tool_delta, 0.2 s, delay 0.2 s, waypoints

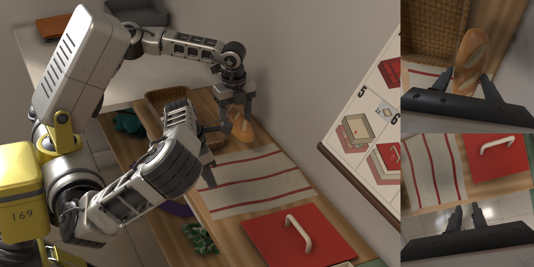R 33 905 1170, 32 94 12, 36 0 -93, 24. L 114 952 1512, 8 100 3, 92 -8 38, 64. Base. Camera 1045, 1 55 83, 100 -1 0

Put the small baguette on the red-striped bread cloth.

R500500499500500500500 L403471502500500499498 B500500500
